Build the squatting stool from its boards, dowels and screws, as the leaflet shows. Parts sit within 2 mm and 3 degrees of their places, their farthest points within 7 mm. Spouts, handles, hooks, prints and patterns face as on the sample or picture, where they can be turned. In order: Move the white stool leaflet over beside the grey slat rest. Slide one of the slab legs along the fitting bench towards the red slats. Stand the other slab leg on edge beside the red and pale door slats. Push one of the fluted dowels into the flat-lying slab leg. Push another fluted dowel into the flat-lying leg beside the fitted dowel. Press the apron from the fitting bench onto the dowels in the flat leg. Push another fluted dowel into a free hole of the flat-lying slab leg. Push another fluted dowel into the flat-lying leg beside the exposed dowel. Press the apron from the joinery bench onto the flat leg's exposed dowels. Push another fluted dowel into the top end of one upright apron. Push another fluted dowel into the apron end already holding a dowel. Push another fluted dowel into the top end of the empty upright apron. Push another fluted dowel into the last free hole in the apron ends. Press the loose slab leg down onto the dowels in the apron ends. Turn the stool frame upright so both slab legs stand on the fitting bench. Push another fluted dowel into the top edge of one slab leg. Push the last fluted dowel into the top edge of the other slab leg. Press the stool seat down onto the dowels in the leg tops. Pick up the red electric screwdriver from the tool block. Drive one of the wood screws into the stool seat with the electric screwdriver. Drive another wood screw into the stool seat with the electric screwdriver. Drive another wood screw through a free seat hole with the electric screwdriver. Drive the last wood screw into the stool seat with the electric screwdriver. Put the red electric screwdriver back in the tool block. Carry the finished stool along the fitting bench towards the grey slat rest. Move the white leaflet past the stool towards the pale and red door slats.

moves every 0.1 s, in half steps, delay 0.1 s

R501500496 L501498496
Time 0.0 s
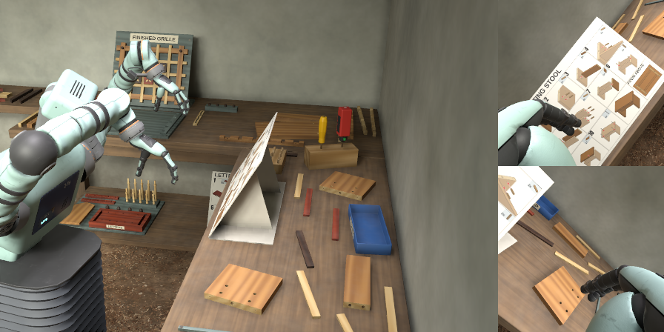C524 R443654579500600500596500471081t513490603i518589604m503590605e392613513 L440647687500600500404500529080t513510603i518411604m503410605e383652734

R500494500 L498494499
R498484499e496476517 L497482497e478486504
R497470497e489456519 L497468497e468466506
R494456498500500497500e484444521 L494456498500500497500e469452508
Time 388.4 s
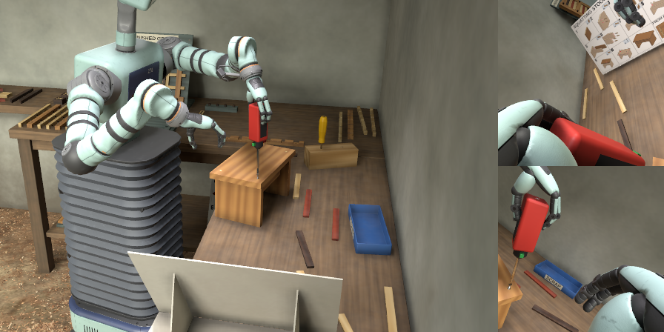C524 R474638596515593533599484499053t513507605i518572606m504572605e391648595 L509635636509599504454501589034t522485604i516437605m503440604e486620722

L502524501
hold
hold
hold
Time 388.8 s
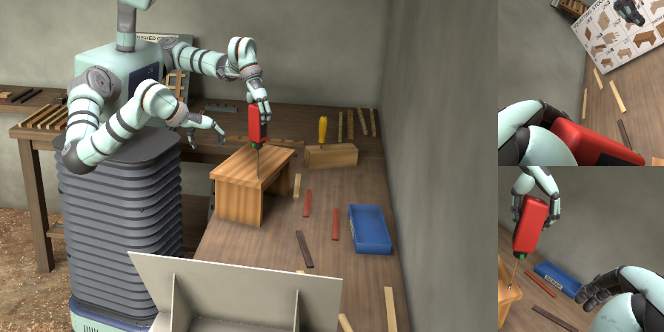C524 R474638596515593533599484499053t513507605i518572606m504572605e391648595 L509635636509599504454501589034t523485603i516437605m503440603e486620722

L503524503
hold
hold
hold
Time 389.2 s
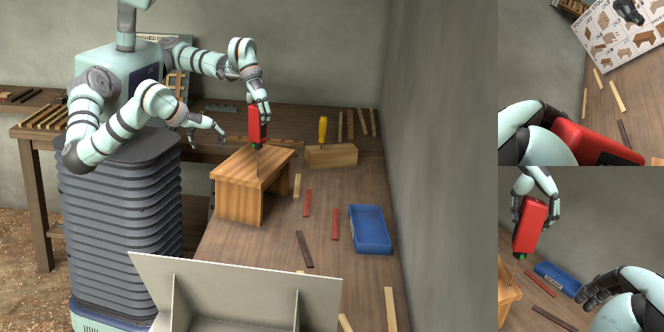C524 R474638596515593533599484499053t513507605i518572606m504572605e391648595 L509635636509600503454501589033t524485603i515437605m503441603e486621722

L504522501
hold
L502522501
hold
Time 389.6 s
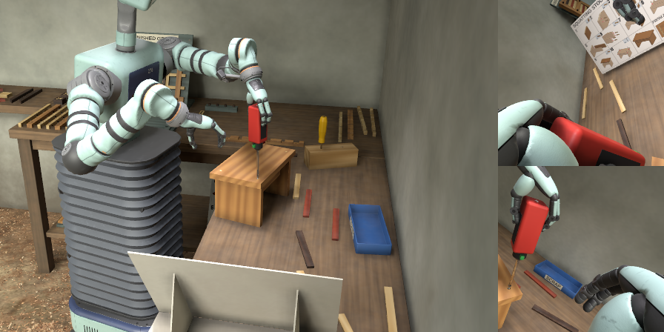C524 R474638596515593533599484499053t513507605i518572606m504572605e391648595 L509636636509600504454501589033t525485603i515437605m503441603e486621722

L503522503
L503522503
hold
hold
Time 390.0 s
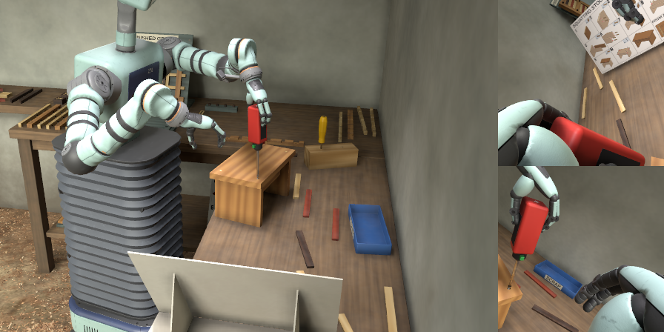C524 R474638596515593533599484499053t513507605i518572606m504572605e391648595 L509636636509600504454501589033t526485603i515437605m503441603e486621722

hold
L503522503
hold
hold
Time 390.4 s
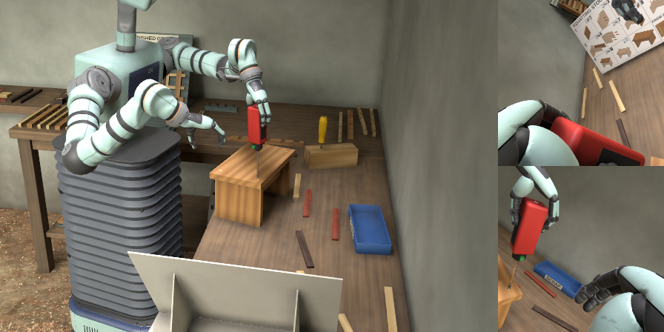C524 R474638596515593533599484499053t513507605i518572606m504572605e391648595 L509636636509600504454501589032t526484603i515437605m503442603e486621723

L504522501
hold
L502522501
hold
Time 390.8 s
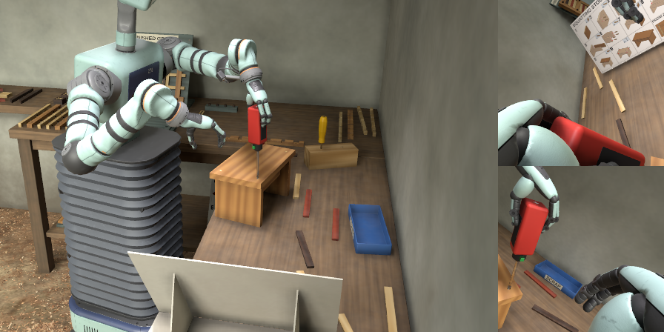C524 R474638596515593533599484499053t513507605i518572606m504572605e391648595 L509636636509600504454501589032t527484603i515437605m503442603e486621722

L503522503
hold
L503522503
hold
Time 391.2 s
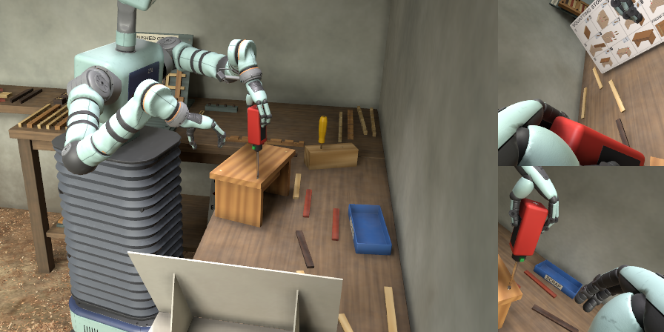C524 R474638596515593533599484499053t513507605i518572606m504572605e391648595 L509637636509600504454501589032t528484603i515437605m503442603e486621723

L503522503t490469491
hold
L503522503
L504524501
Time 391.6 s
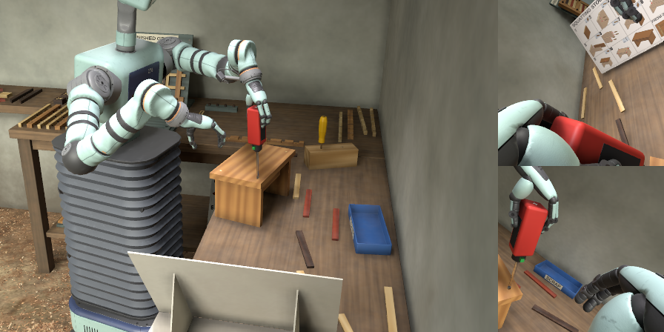C524 R474638596515593533599484499053t513507605i518572606m504572605e391648595 L509637636509600503454501589031t530484603i515437605m503443603e486622723

hold
hold
L503524503
hold
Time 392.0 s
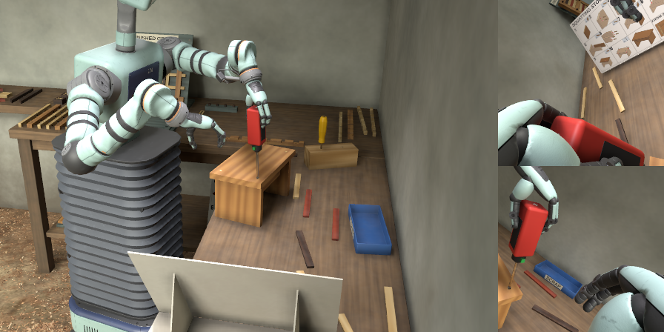C524 R474638596515593533599484499053t513507605i518572606m504572605e391648595 L509637636509600504454501589030t531483602i515437605m503443603e486622723

hold
hold
L504524501
hold
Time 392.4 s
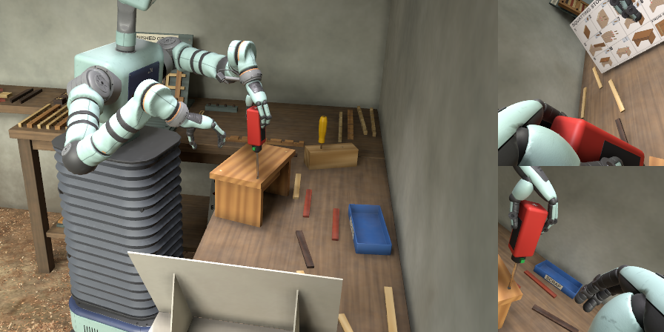C524 R474638596515593533599484500053t513507605i518572606m504572605e391648595 L509637636509600503454501589030t532483602i515437605m503443603e486622723

L503524503
hold
L503524503
hold
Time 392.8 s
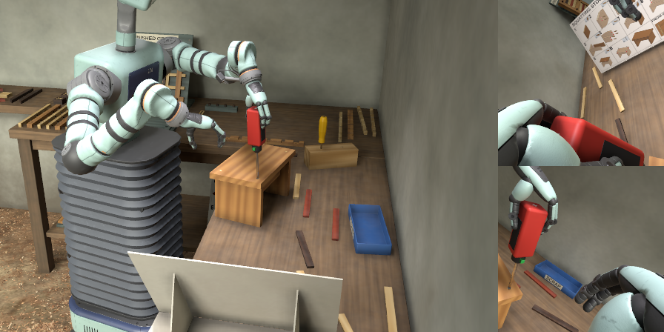C524 R474638596515593533599484499053t513507605i518572606m504572605e391648595 L509638636509600503454501589030t532483602i514437605m503444603e486622723

L504524501503504500500
L504526501
hold
hold
